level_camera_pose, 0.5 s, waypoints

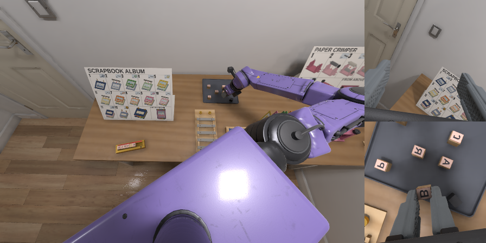R 260 650 494, -10 96 28, 87 -5 49, 19. L -518 267 -63, -30 7 95, 90 -32 30, 94. Base. Head -33 64. Camera 1528, 0 90 43, 100 0 0
R565663373490596528587495549019 L370567234470507595590468530094 B500500500 E500500

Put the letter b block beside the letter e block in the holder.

R525658344490596528557483581016 E501500
